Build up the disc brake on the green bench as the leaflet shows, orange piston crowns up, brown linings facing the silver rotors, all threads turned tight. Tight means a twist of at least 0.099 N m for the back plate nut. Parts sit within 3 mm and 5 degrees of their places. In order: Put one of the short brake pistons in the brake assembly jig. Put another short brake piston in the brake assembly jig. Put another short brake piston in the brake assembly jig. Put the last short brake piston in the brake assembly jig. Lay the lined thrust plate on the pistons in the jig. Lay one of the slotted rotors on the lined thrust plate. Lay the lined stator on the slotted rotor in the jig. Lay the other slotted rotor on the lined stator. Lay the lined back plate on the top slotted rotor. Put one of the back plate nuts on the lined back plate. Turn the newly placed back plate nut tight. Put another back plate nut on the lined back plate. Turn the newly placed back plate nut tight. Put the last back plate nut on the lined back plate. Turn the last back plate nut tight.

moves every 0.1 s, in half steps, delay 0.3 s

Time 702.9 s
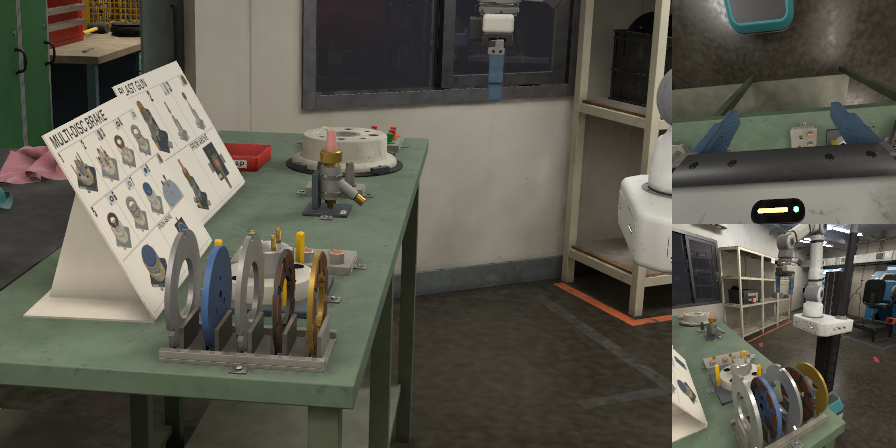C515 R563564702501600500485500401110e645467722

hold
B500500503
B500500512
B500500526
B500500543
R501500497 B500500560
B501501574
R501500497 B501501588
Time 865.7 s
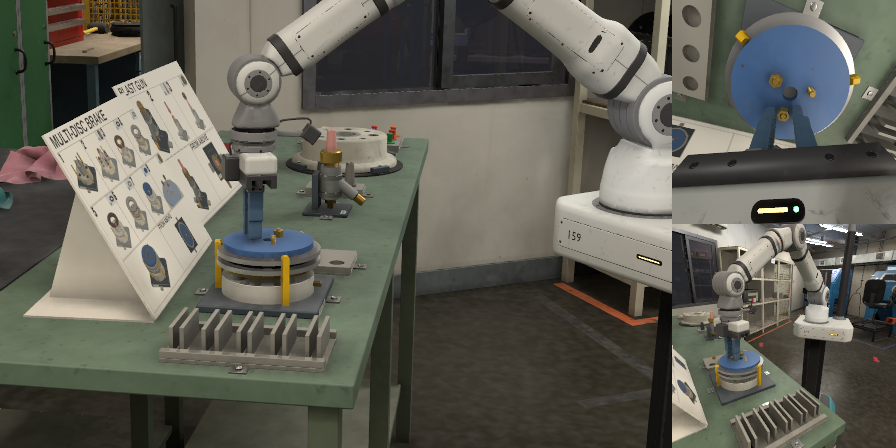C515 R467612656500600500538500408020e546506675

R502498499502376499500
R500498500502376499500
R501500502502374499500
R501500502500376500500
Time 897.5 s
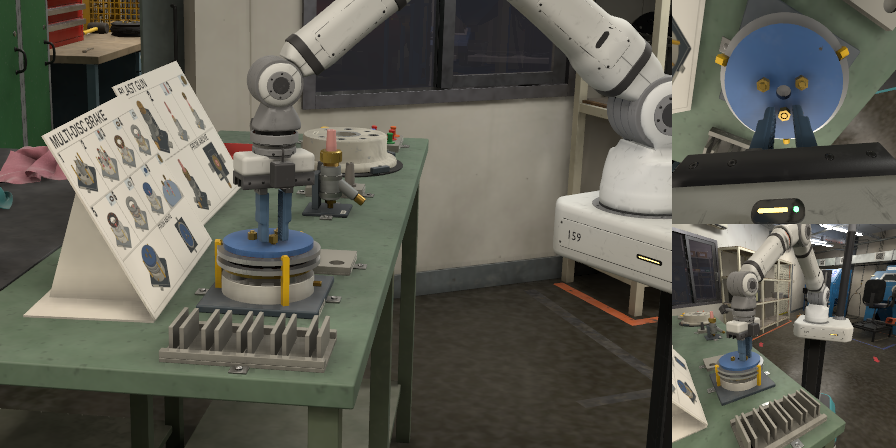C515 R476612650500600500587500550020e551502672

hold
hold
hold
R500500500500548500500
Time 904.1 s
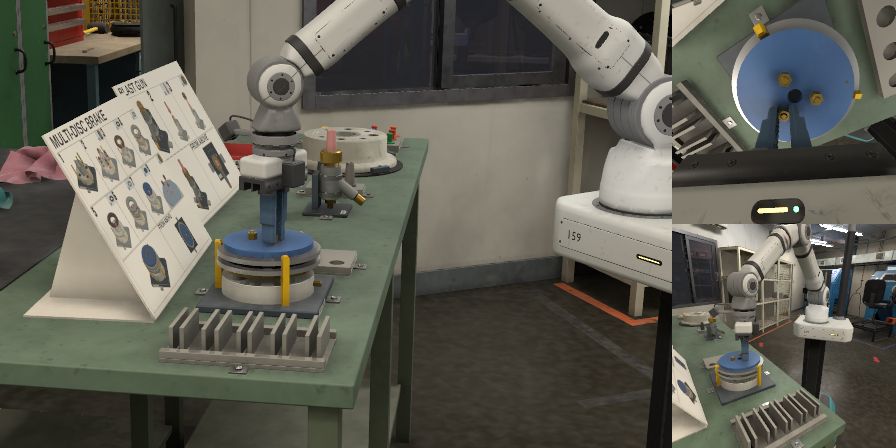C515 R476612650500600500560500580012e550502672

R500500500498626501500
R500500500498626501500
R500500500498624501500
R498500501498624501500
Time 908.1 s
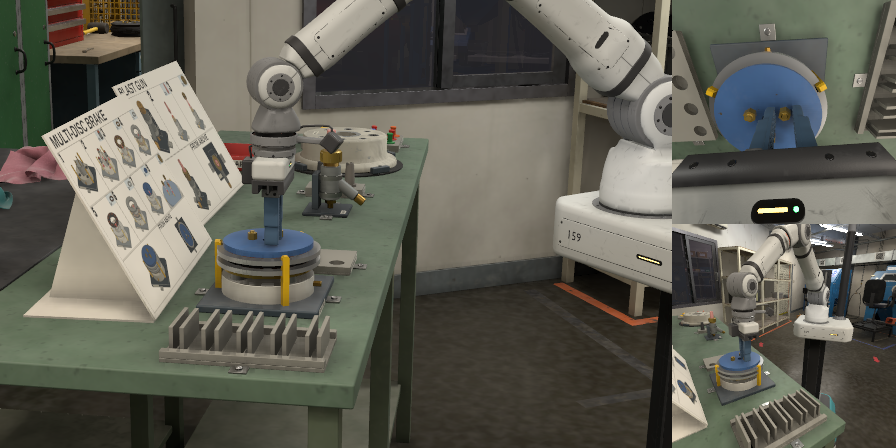C515 R476612650500600500500500400020e550502672

R502500499503374501500
R502498499502376499500
R501498502502376499500
R501500502502376499500
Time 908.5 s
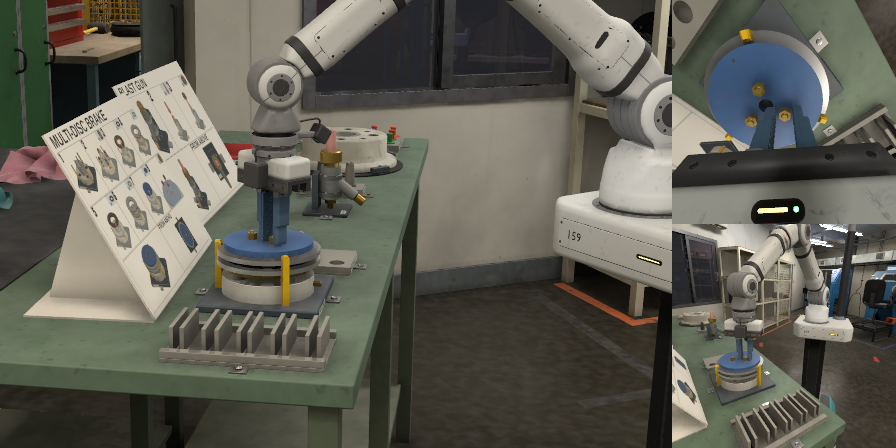C515 R475613650500600501577501437020e550502672

R500500500500374500500
R500500500500376500500
R501500502502380499500
R501500502502394499480
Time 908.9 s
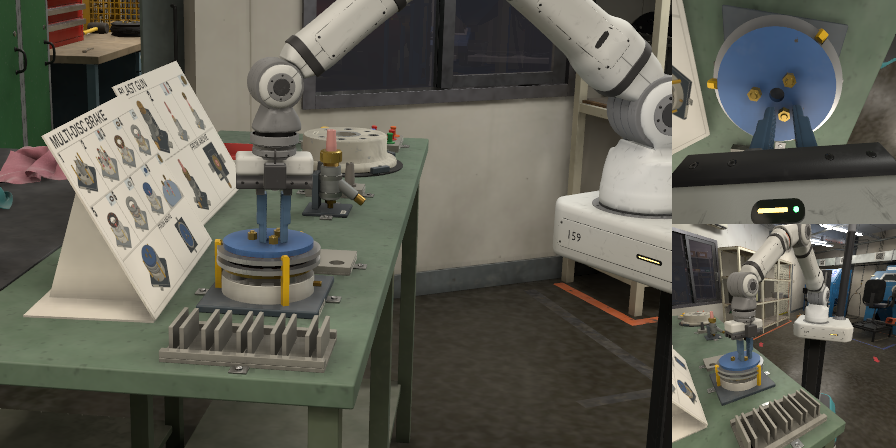C515 R476612650500600500598500519020e550502672

R502500499500432500500
R500500500
hold
R501498502500500500500
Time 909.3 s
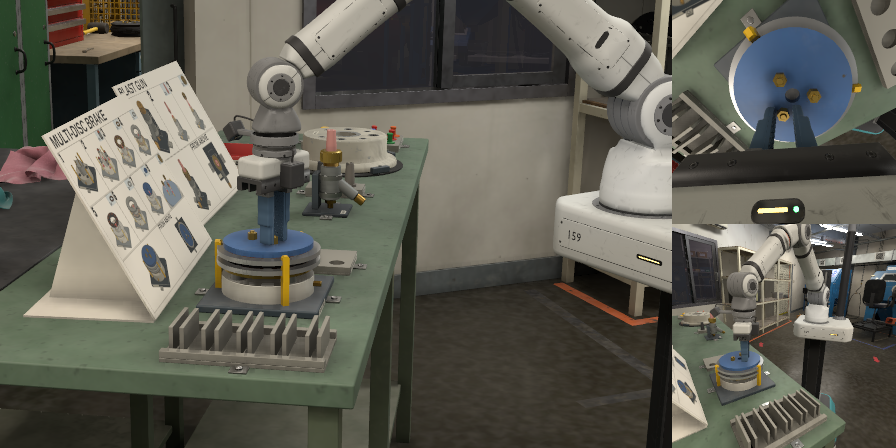C515 R476612650500600500556500583020e550502672

hold
hold
hold
R501498502500546500500
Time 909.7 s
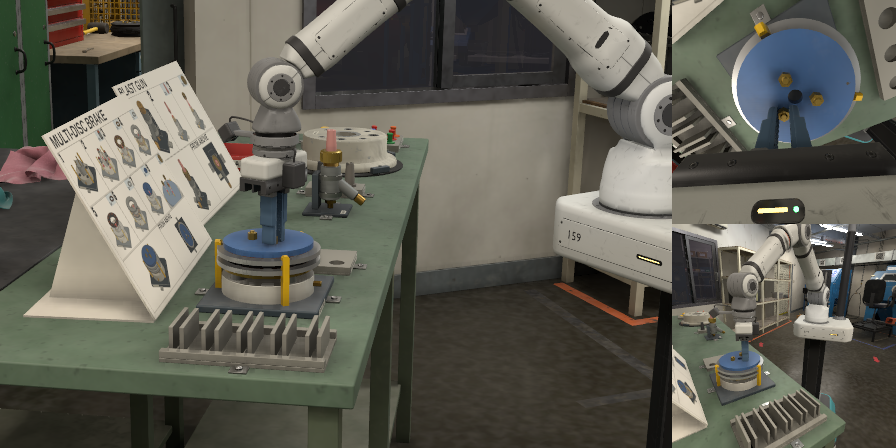C515 R476613650500600500551500586012e550502672

R501498502500594500500
R500498500500618500500
R500498500498618501500
R500498500498618501500
R500498500498618501500
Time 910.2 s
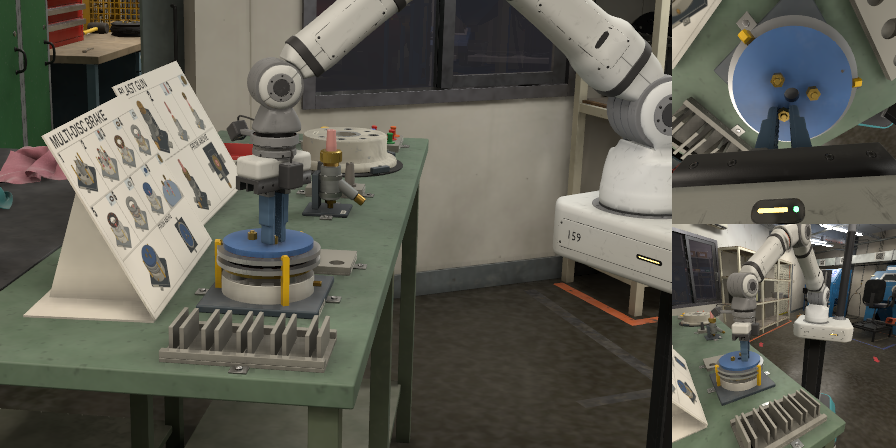C515 R476613650500600500575500566012e550502672

R500498500498618501500
R500498500498618501500
R498498501498620501500
R498498501498620501500
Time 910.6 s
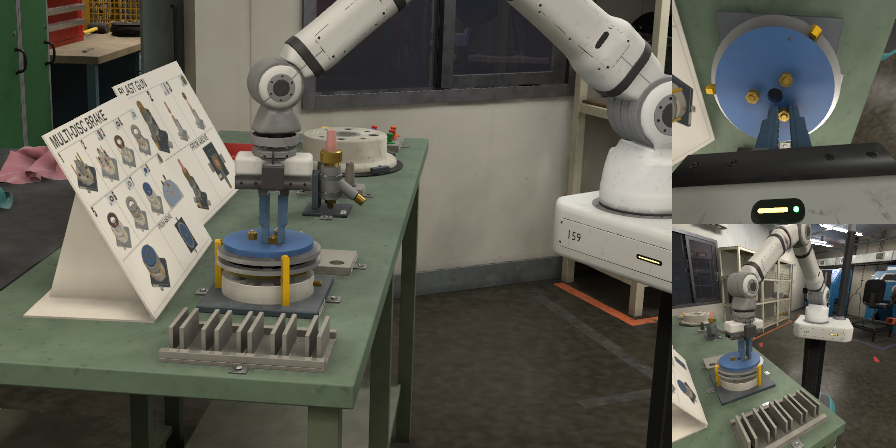C515 R476613650500600500599500489012e550502672

R498498501498618501500
R498498501498618501500
R498498501498618501500
R499498503499618503500
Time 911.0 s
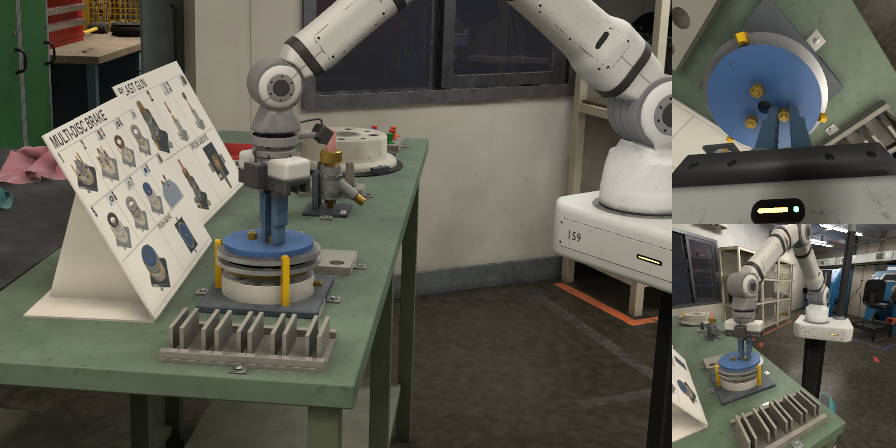C515 R476613650500600500558500419012e550502672

R499498503499618503500
R499498503498620501500
R499498503498620501500
R499498503498618501500
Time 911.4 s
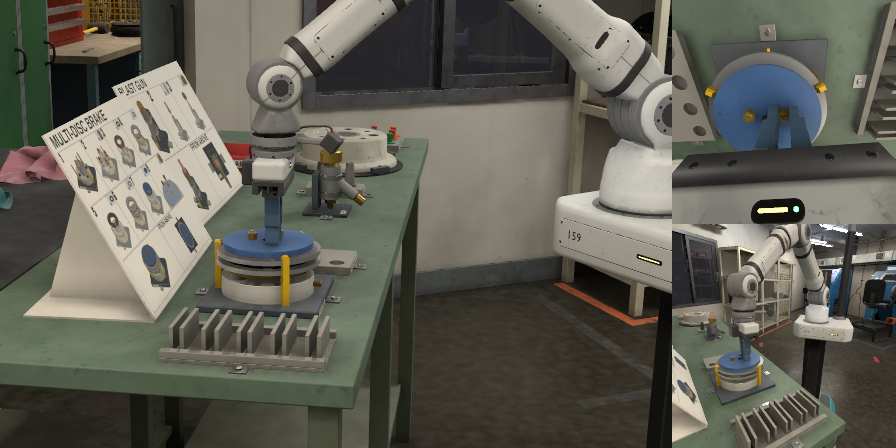C515 R476613650500600500480500402012e550502672

R499498503498618501500
R499498503499618503500
R499498503499614503500
R499498503498602501500
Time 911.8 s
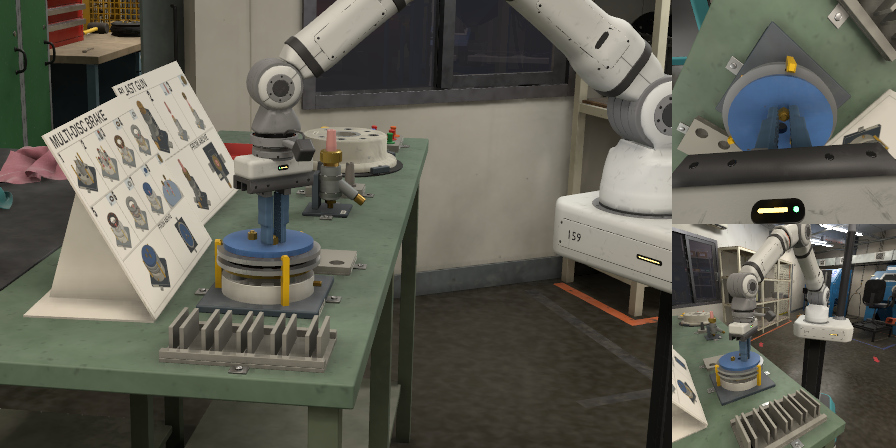C515 R476613650500600500414500450012e550502672

R499498503498574501500
R501498502500544500500
R501498502501528502500
R501498502501524502500
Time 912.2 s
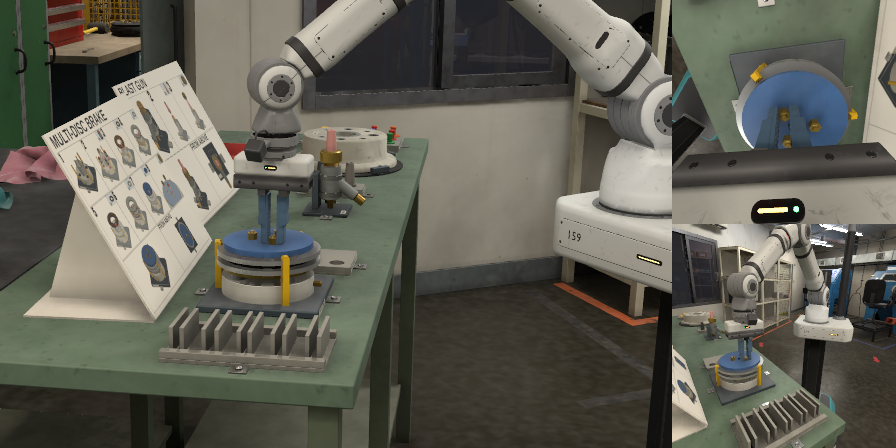C515 R476613650500600500403500526012e550502672

R501498502500526500500
R501498502500524500500
R501498502500518500500
R501498502500512500500
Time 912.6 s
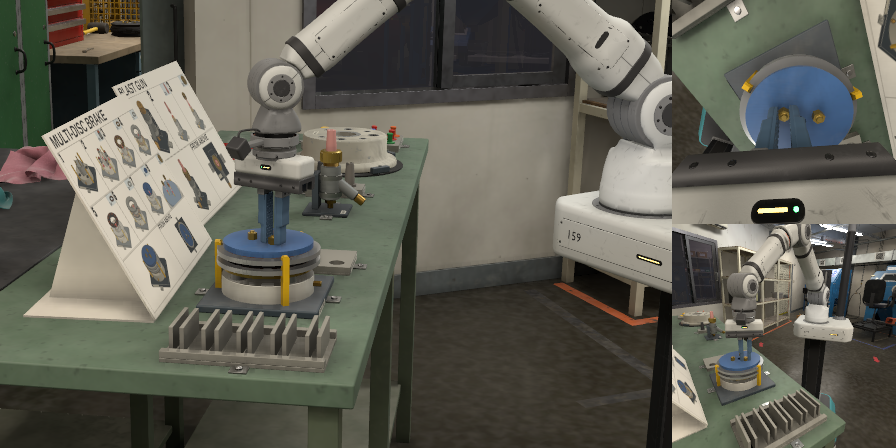C515 R476613650500600500413500550012e550502672

R501498502500510500500
R501498502500510500500
R500500500500498500500
hold
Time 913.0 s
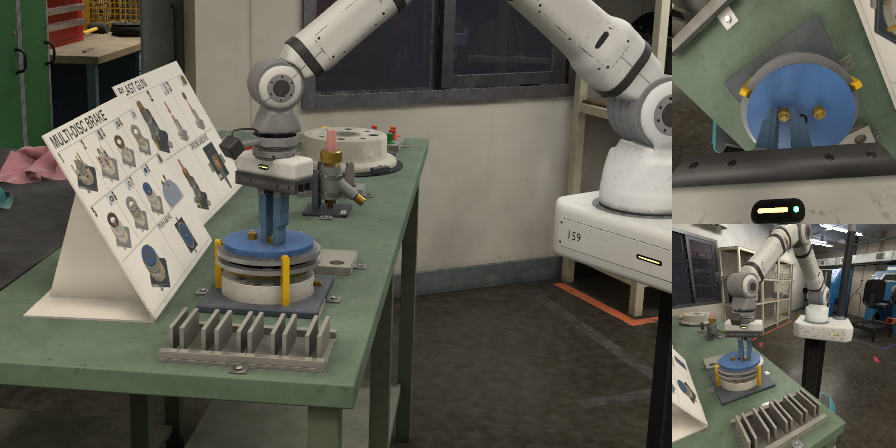C515 R476613650500600500420500560012e550502672

hold
hold
hold
R500500500500498500518
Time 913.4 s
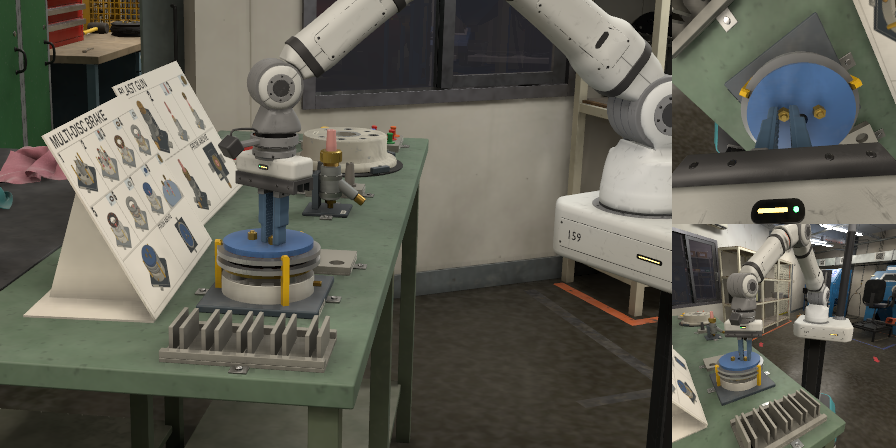C515 R476613650500600500421500561012e550502672

hold
hold
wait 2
R501498502
hold
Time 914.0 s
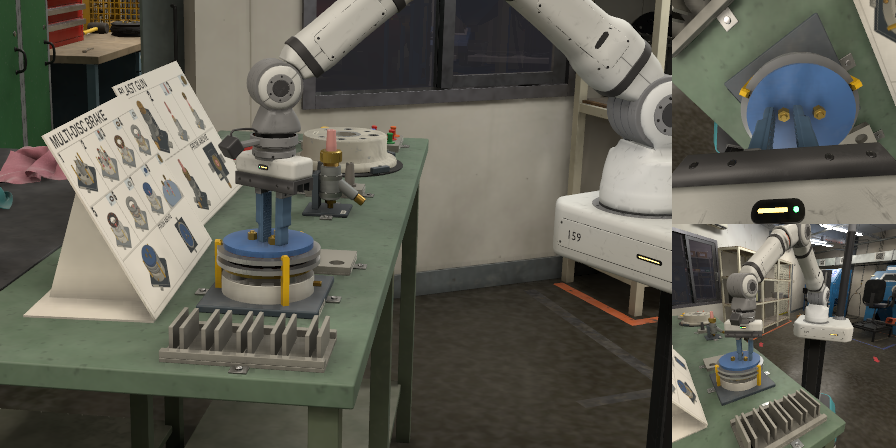C515 R476613650500600500420500560026e550502672

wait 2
R500496500
R500488500
R502472499
R502454499500500500540
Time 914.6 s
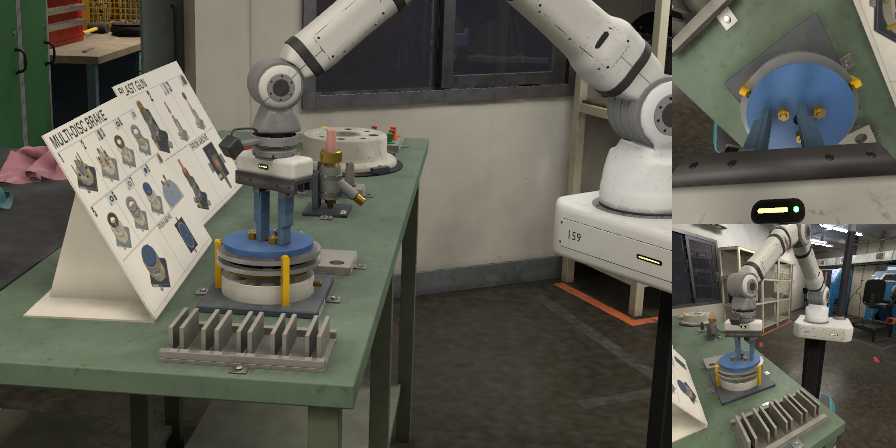C515 R476613650500600500420500560030e550502672

R500432500500500500540
R500414500500500500540
R500410500500500500539
R502418499
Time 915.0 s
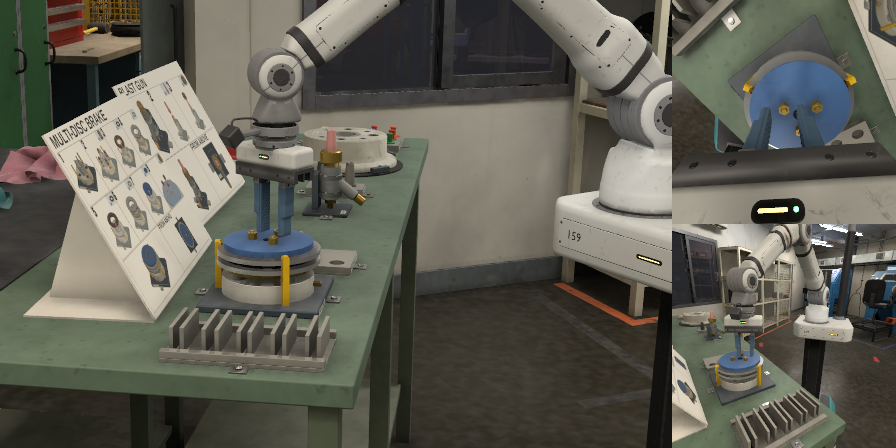C515 R476608650500600500420500560030e552500673

R500438500
R501460502
R501480502
R500494500
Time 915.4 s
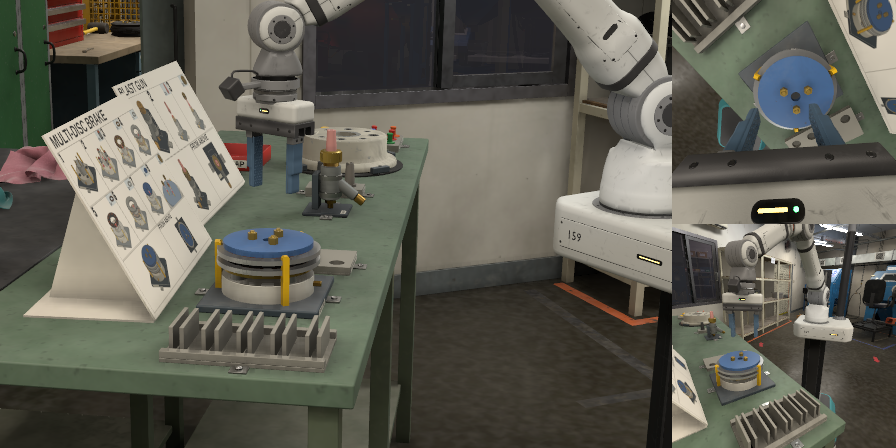C515 R476590650500600500420500560063e558494674

hold
hold
hold
hold
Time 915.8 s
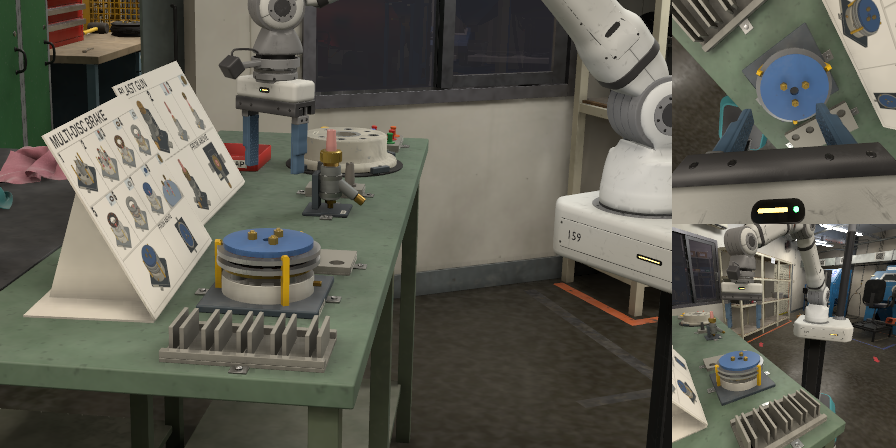C515 R476585650500600500420500560075e559492675

hold
hold
hold
hold
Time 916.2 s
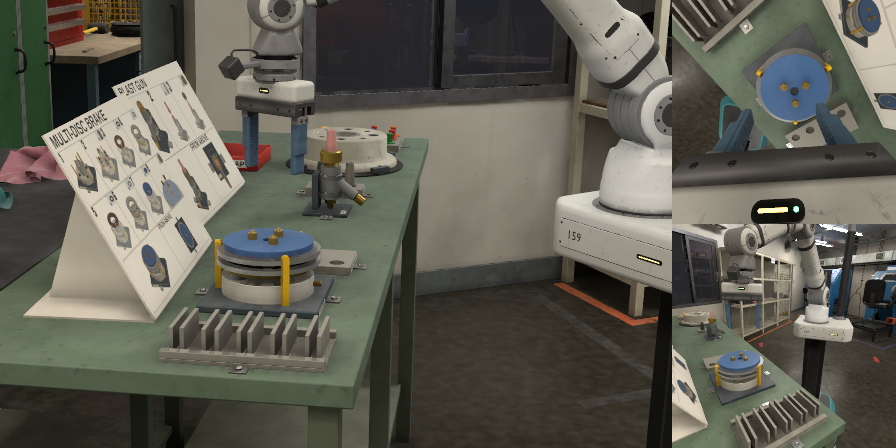C515 R476585650500600500420500560075e559493675

hold
hold
hold
hold
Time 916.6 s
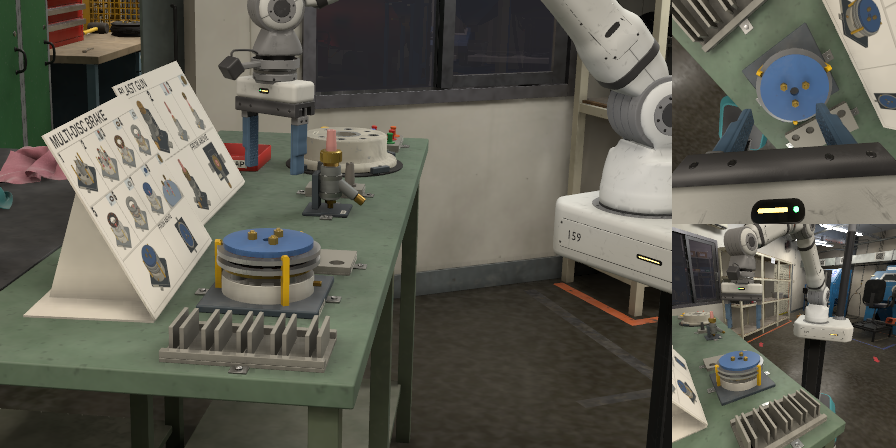C515 R476585650500600500420500560075e559493675

done
